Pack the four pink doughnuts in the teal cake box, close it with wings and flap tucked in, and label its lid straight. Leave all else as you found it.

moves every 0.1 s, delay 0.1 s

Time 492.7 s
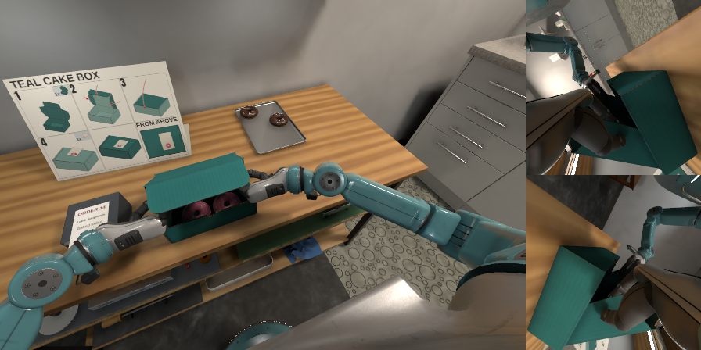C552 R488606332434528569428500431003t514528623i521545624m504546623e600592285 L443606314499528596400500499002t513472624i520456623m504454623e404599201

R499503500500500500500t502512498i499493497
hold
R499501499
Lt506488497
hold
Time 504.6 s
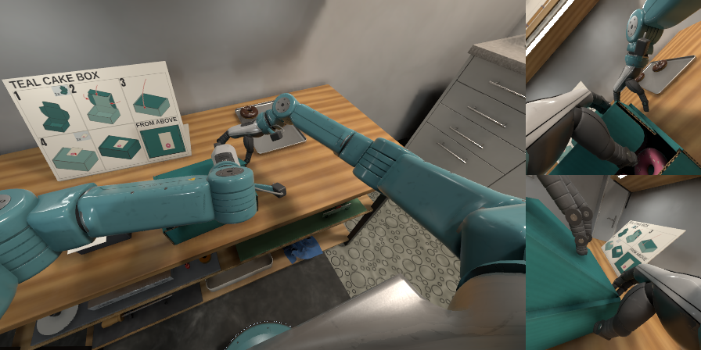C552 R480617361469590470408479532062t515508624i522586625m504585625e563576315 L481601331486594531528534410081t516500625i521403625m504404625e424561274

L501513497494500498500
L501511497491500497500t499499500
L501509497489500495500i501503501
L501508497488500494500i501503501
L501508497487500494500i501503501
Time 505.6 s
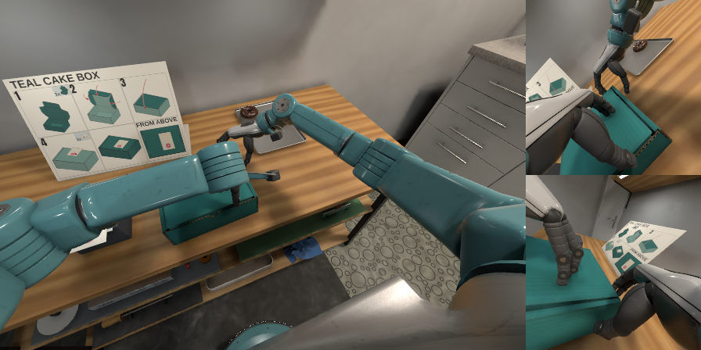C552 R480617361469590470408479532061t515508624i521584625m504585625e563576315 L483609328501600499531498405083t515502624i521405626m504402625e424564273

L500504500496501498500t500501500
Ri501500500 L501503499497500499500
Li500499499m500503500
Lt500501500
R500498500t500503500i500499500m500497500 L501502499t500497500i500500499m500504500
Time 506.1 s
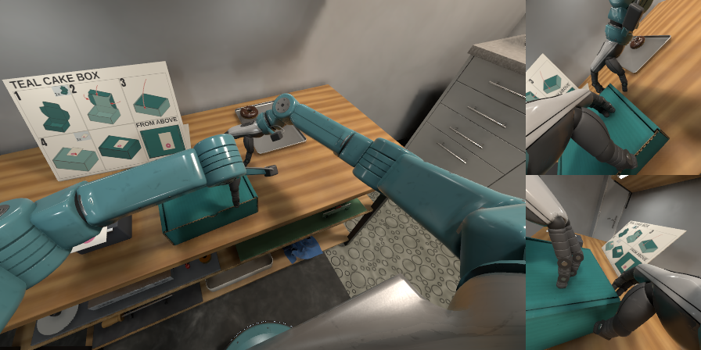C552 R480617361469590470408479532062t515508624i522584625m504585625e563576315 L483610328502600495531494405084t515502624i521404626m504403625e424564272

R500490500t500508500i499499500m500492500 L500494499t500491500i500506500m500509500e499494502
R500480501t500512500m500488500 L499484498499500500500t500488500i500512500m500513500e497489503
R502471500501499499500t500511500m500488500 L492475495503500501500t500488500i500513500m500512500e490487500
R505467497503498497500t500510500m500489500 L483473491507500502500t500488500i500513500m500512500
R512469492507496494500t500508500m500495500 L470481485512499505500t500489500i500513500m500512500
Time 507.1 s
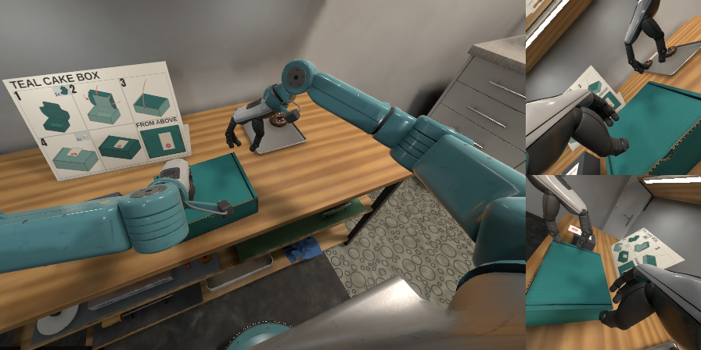C552 R492597354489599489402491518032t515527624i521582625m504567625e578566318 L458598316489595530531532410035t515479624i521429625m504429625e402560262

R517493487508495493500i500489500 L457503472518499507500t500498500i500501500m500501500e467503461
R512495491505497495500i500488500 L458506470517499507500t500496499i500502500e470505457
R506497496503498497500t500502500i500501500 L460508469517498507500t500499500i500499500e473505455
Rt500507498i500500499m500498499 L462509466516498506500e477505452
Rt499500500i500496500m501500500 L464511464515499505500t500501500e481508445
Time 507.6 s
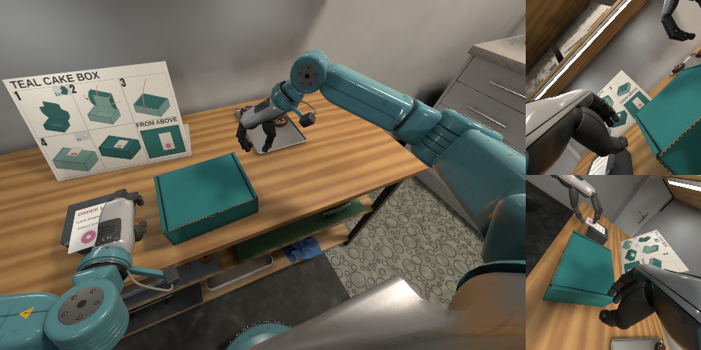C552 R499594349500600501401500511027t515528624i521573625m504567625e586562317 L435600301477578559526563427031t515476624i521430625m504430625e385562240

Rt500502499i500495500m500499500 L465513464515499505500e485510441
Rt500505499i500494500m500498500 L466514463515499506500e490508440
Rt500497500i500498500m500501500 L467515464514499506500e495503448
Rt500496501 L469518471513499505500e499502461
R500501500 L473521481511500503500e501503477
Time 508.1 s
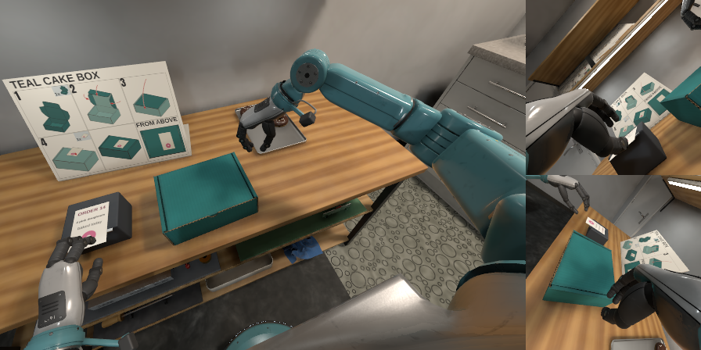C552 R499594349500600500401500511020t515531623i521566625m504566625e586562317 L416606282469557576521582447032t515477624i521430625m504430625e377565209

L482520495506500502500e502506494
L491516506
Rt500499500 L497509507
hold
hold
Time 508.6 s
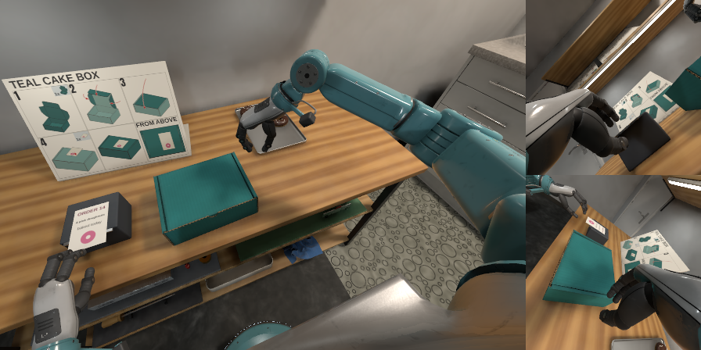C552 R499594349500600500401500511024t515527624i521567625m504567625e586562317 L410613281468550580518587454032t515477624i521430625m504430625e378567205

L500500500
L499500501t500498500i500502500m500502500
L497501507t500496500i500505500m500505500
L494501514
L492500518t500496500i500505500m500505500
L492500519t500497500i500505500m500505500
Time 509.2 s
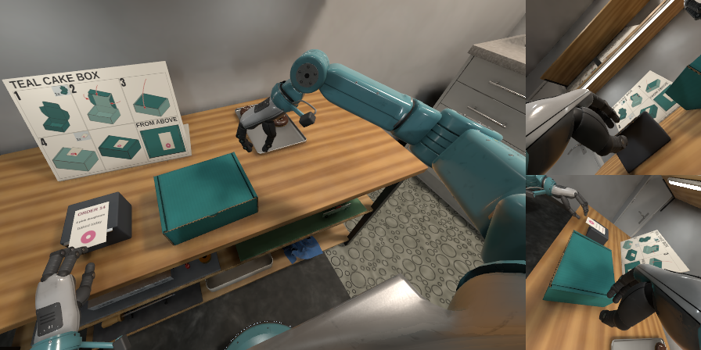C552 R499594349500600500401500511025t515527624i521567625m504567625e586562317 L408614284468550580519587453025t515474624i521434625m504434625e378567206

L494500517t500497500i500505500m500505500
L495500513t500497500i500505500m500505500
L497500507t500496500i500505500m500505500
Li500505500m500505500
Lt500496500i500505500m500505500
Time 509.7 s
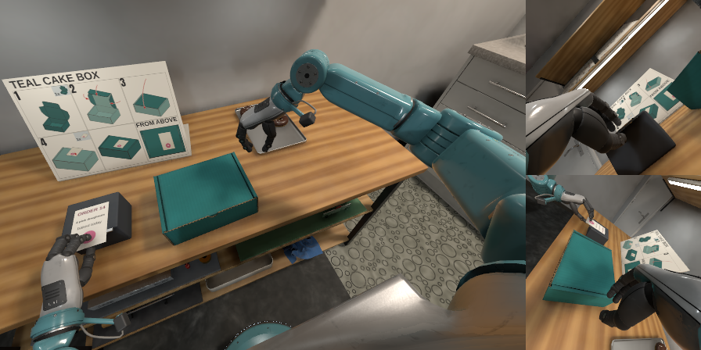C552 R499594349500600500401500511025t515527624i521567625m504567625e586562317 L405614292468550580519586453013t515469624i521441625m504441625e378567209

Lt500496500i500505500m500505500
Lt500496500i500506500m500505500
Lt500496500
Lt500496500i500502499m500501500
Lt500498500i500504499m500501500
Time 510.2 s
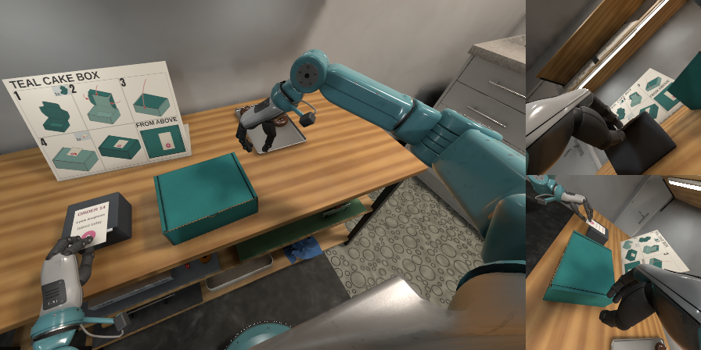C552 R499594349500600500401500511025t515527624i521567625m504567625e586562317 L405613292468550580519587453002t515465625i521448626m504448626e378567209

Lt500494498i500506498m500503498
Lt501491497i499509497m500505498
Lt501489496m500505497
Li499508497
Li499508497
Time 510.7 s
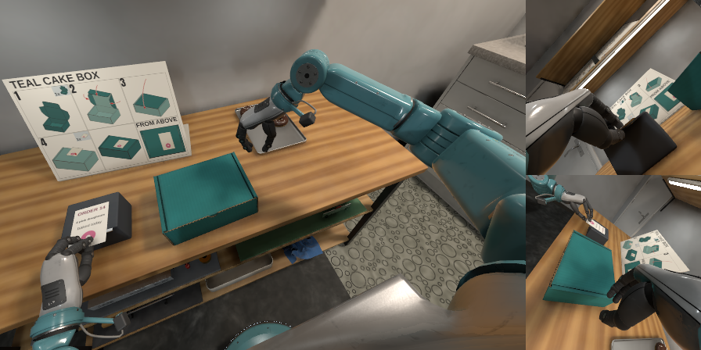C552 R499594349500600500401500511025t515527624i521567625m504567625e585562317 L405613292468550580518587454000t515463624i521449626m504448626e378567209

hold
hold
L500495500
L500488500
L500483500
L500480499e496488496
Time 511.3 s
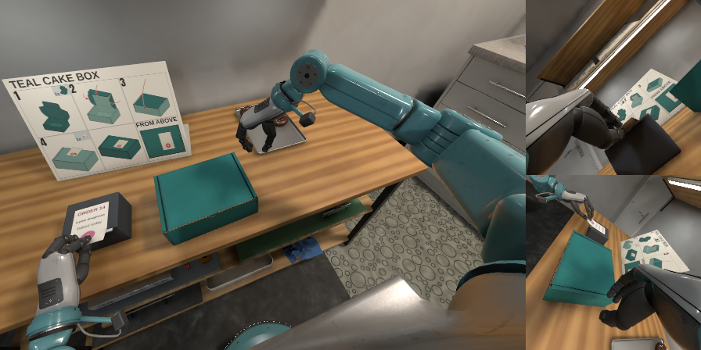C552 R499594349500600500401500511025t515527624i521567625m504567625e586562317 L405611292468550580519587454000t516462624i521450626m504449625e377565208

L500476499
L500472500
L500471500
L501470501
L505470503
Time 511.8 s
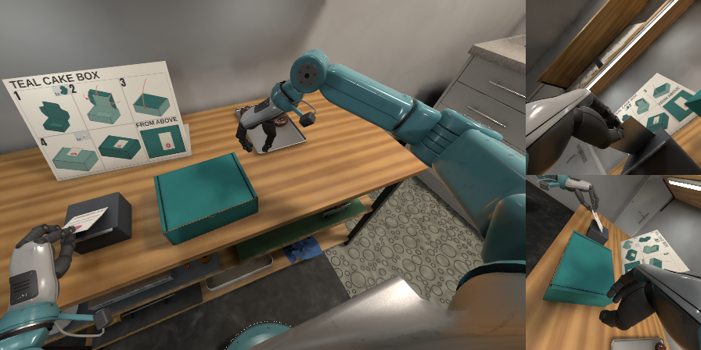C552 R499594349500600500401500511025t515527624i521567625m504567625e586562317 L405598292468550580519586453000t516461623i521450625m504450624e375558203

L512472507
L526483516501499500500e502509530
L538494524e509522552
L544501527500499500500e517528559
L545502527e523528557
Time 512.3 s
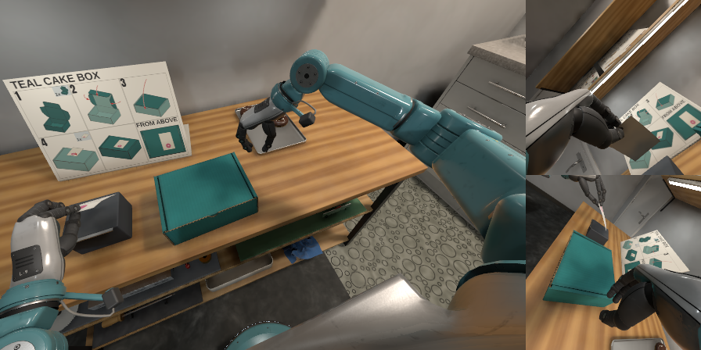C552 R499594349500600500401500511025t515527624i521567625m504567625e585562317 L415587298467550580519587454000t516461623i521450625m504450624e376560214

L545501527500499500500e529527554
L546502527e534529546
L546502527500499500500e539532536
L545502526500499500500e542533528
L544502526500499500500e544532523
